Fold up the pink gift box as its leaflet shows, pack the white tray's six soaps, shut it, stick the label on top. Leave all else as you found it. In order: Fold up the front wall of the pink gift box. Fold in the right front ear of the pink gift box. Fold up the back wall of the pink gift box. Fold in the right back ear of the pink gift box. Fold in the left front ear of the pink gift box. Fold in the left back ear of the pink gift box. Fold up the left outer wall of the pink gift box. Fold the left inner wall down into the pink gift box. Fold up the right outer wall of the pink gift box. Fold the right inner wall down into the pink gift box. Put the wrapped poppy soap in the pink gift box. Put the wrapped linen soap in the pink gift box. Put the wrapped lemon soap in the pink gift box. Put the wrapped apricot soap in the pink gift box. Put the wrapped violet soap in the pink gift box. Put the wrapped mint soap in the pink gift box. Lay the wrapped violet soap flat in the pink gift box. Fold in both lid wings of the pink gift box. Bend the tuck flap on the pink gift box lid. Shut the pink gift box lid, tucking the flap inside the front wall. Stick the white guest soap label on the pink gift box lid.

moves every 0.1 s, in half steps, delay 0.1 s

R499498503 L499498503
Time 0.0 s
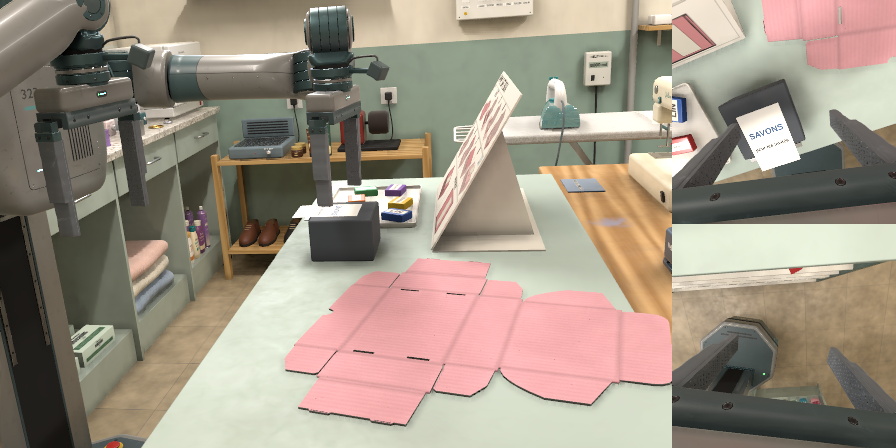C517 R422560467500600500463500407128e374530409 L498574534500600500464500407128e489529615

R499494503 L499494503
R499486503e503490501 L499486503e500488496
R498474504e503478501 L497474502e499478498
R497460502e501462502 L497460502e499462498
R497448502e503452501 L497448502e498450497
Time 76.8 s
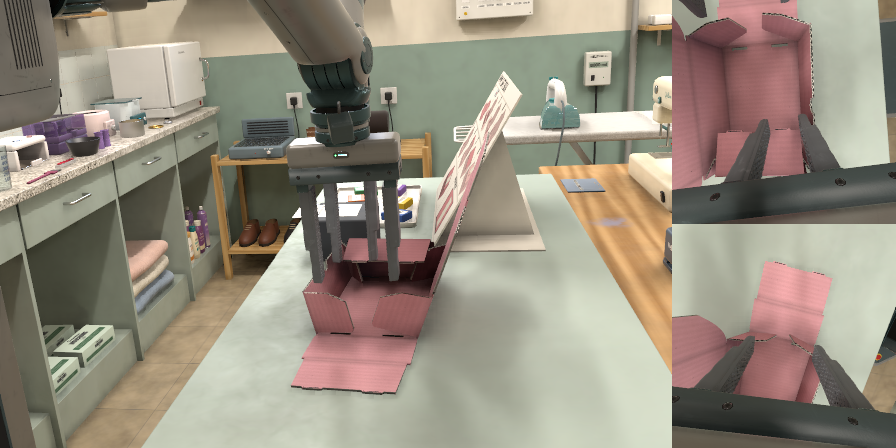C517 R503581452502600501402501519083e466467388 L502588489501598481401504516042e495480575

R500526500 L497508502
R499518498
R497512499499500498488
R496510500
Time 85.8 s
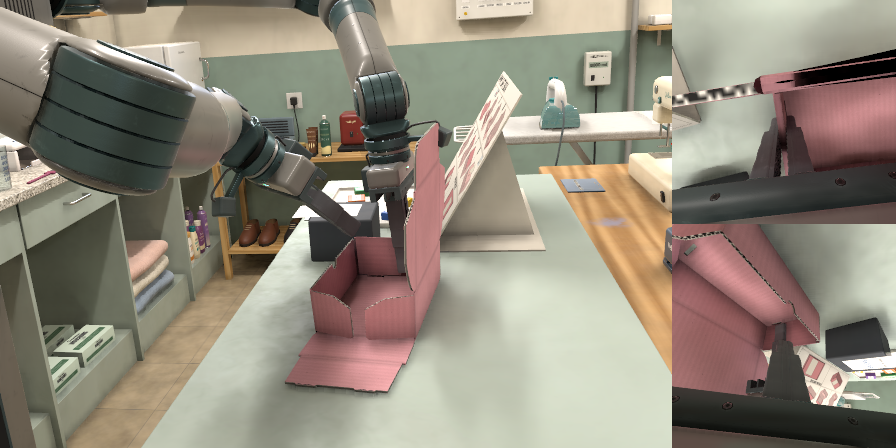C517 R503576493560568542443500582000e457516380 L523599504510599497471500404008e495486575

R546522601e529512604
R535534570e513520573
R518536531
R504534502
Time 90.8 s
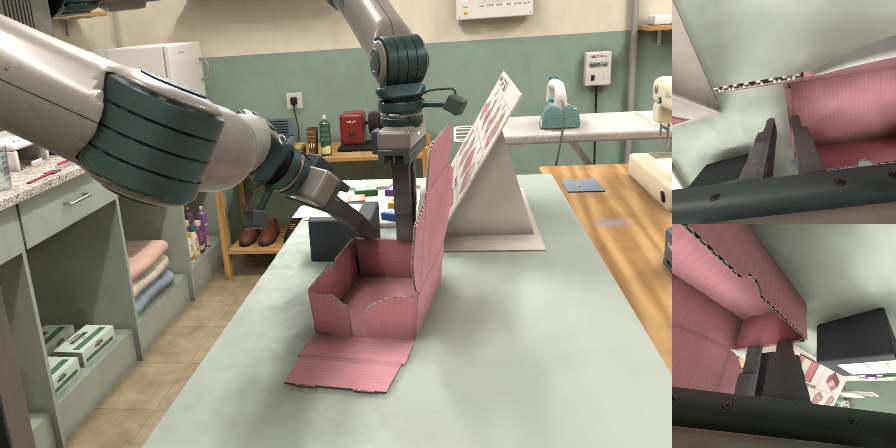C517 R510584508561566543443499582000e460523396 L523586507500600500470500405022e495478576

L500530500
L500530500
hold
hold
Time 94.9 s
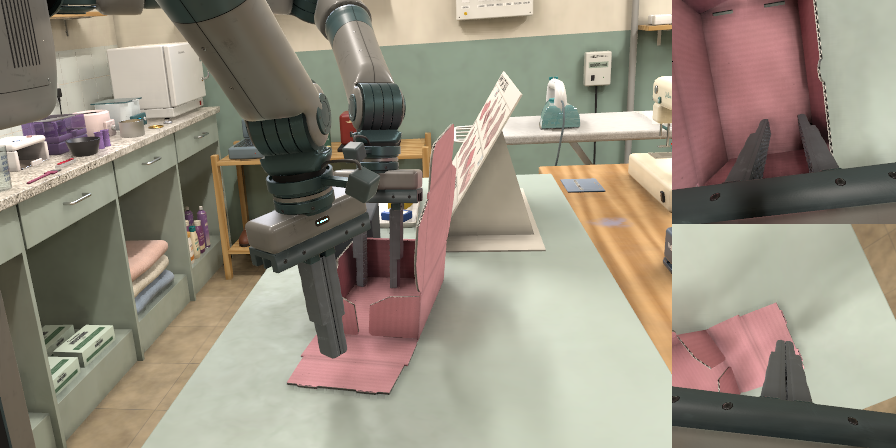C517 R494592425509600504430509429000e458467368 L511601496495598483404500529040e494489576

R488516465491426512500e485548471
R495508480495458508500
hold
hold
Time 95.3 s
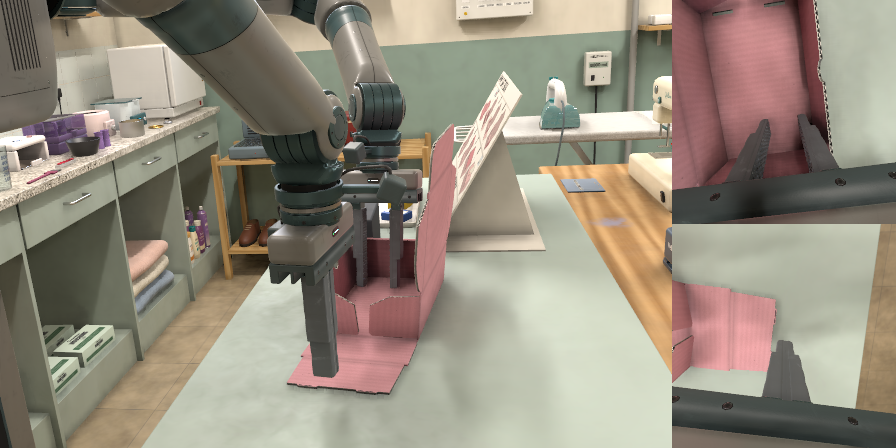C517 R492594418500600500469500405000e455474363 L511601496495598483404500529040e494490577

hold
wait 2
R502502499
R506502499
hold
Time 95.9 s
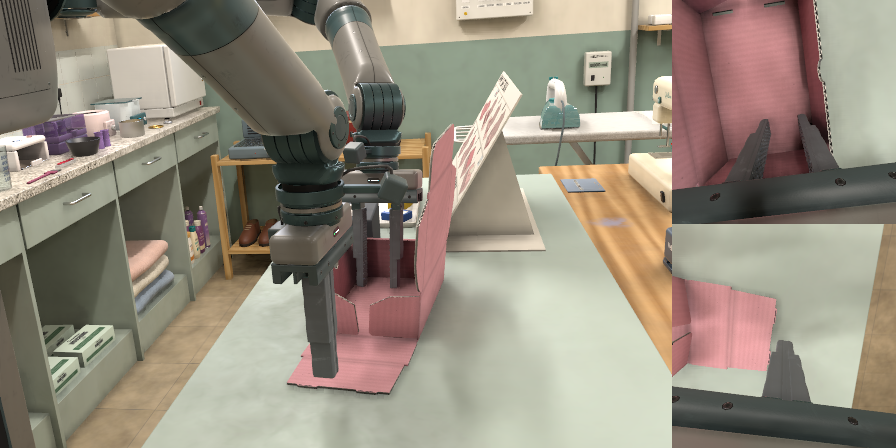C517 R492594418500600500471500404000e455474363 L511601496495598483404500529040e494490577

hold
hold
R500504500
R504522502501492502500e499532498 Le500518496
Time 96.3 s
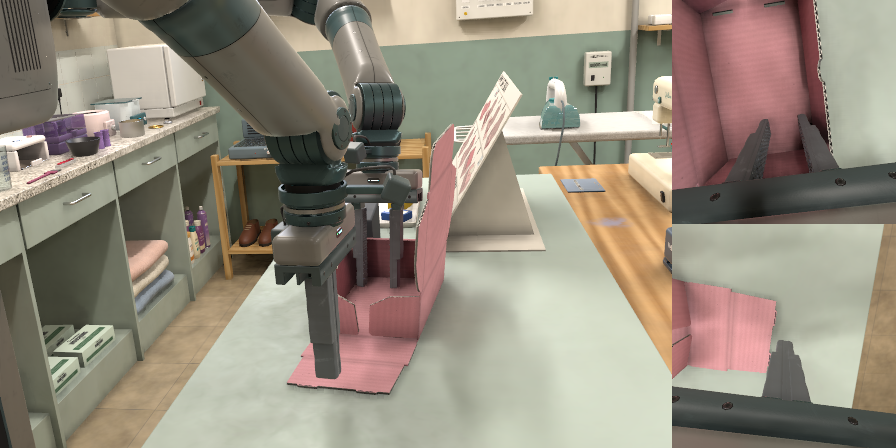C517 R492594418500600500471500404000e455474363 L511601496495598483404500529040e494490577

R505542504502488503500e498560497 Le500520496
R504550502502488503500e498566497
R504540502e494558494
R504524507e496542498
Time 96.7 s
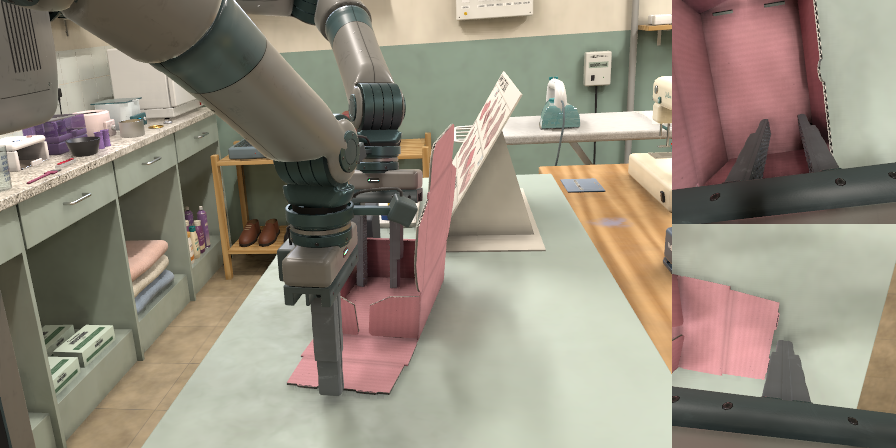C517 R493602418498600501477500403000e455484362 L511601496495598483404500529040e494490577

R504510514e498530501
R506504518e505518509
R506504518e506512510
R506500515
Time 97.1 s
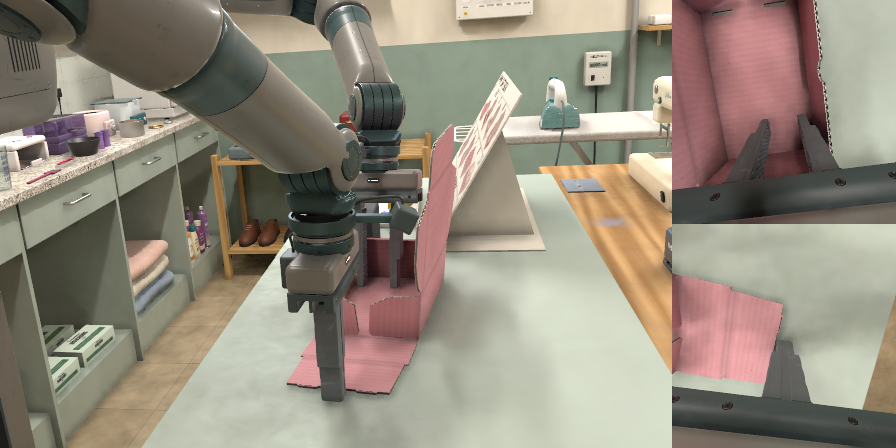C517 R493602420499600500477500403000e454487362 L511601496495598483404500529040e494490577

R504494511501500495500
R504490507505500485500
R504486507510500478500
R502486508518502471500
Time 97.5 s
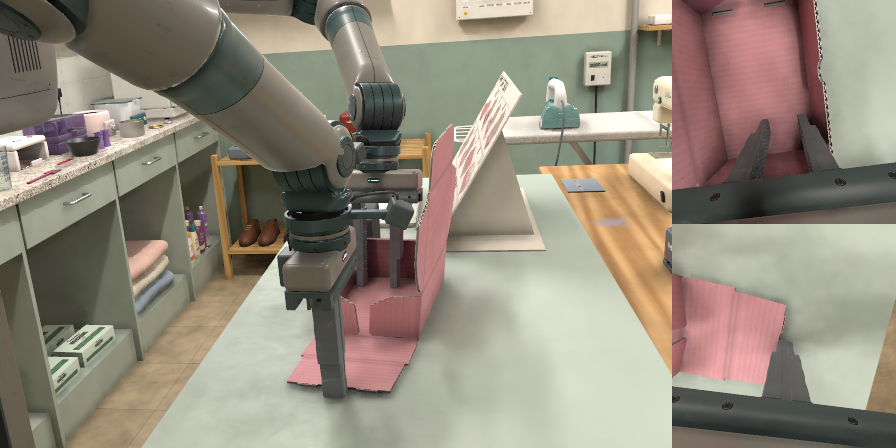C517 R494602420503600501477501403000e454487362 L511601496495598483404500529040e494490577

R503486510524504467500
R502484511530516468500
R501482513534526475500
R500480516535522484500
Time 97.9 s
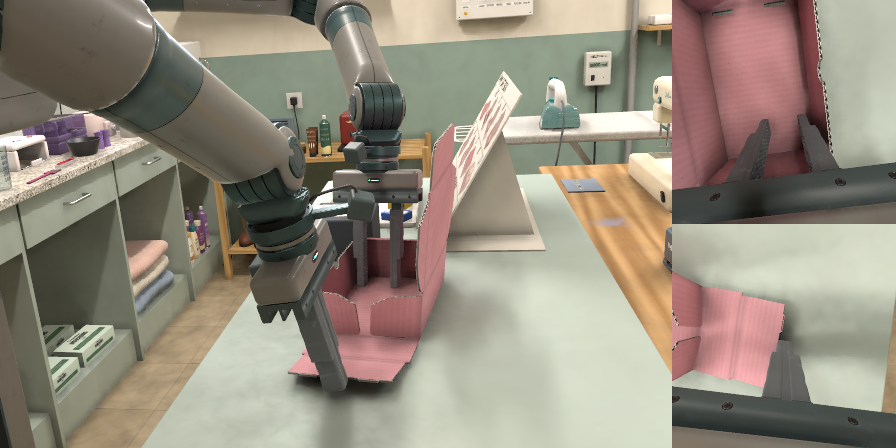C517 R494599421523597513473519406000e446488351 L511601496495598483404500529040e494490577

R502478520536510490500
R505478527533494497500
R507480535532486502500
R508484542527484510500
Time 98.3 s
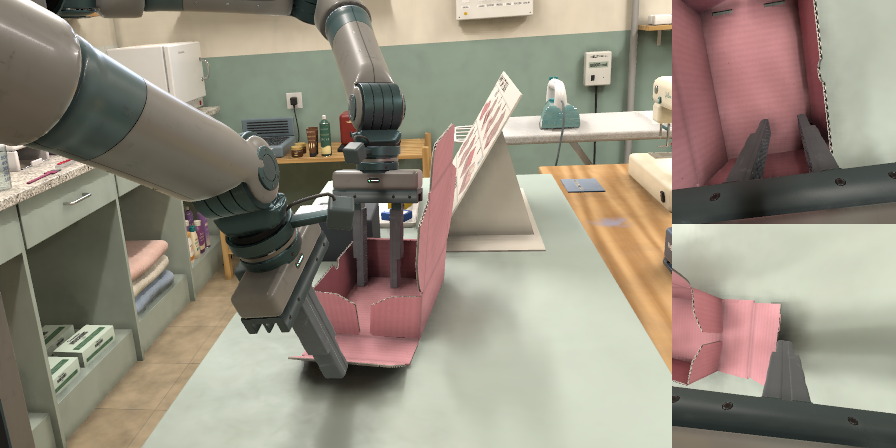C517 R495596423529591530470538413000e436492342 L511601496495598483404500529040e494490577

R513486546523486512500
R518490550520488514500e531492528
R518498550518490515500e529510529
R515516545517492509500e523528526
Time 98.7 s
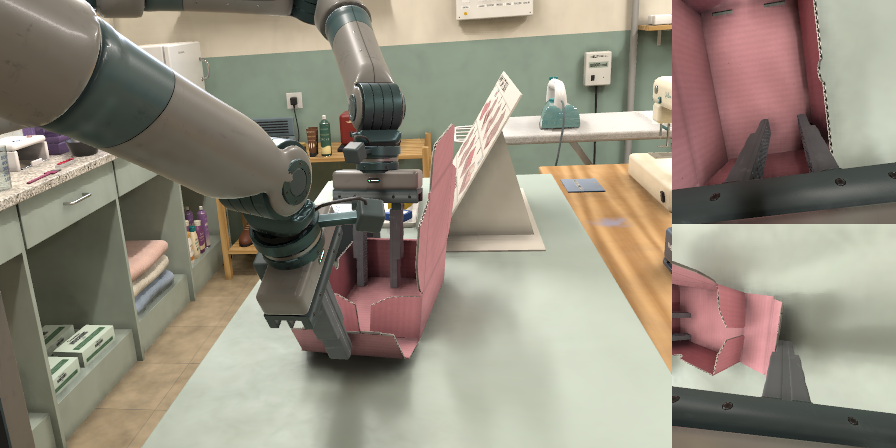C517 R496594430519588544474548416000e438489344 L511601496495598483404500529040e494490577

R512532535513496502500
R509522523507500496500
R509500523503504493500
R510476529501506490500
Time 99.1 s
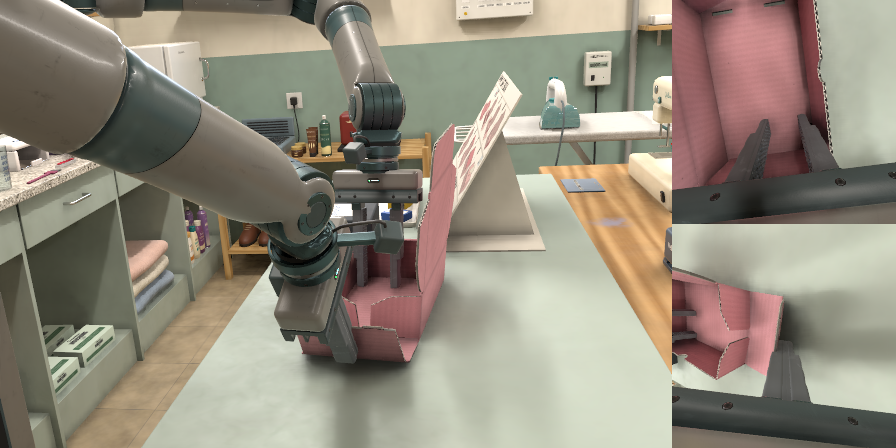C517 R498598434516585549474552418000e441494347 L511601496495598483404500529040e494490577

R512462535501506490514
R514460538501504490509
R500504500498500501511 L504502502500500500500
hold
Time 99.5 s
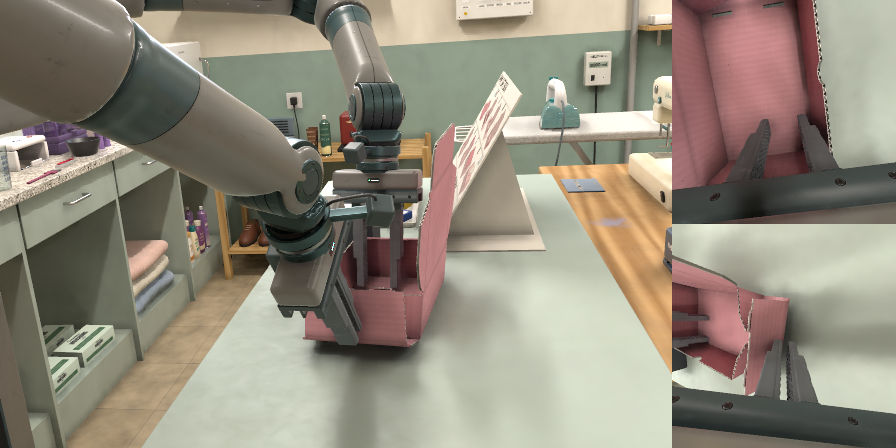C517 R499592438521585548474552418016e443489348 L511601496495598483404500529040e494490577

L502502503
hold
hold
hold
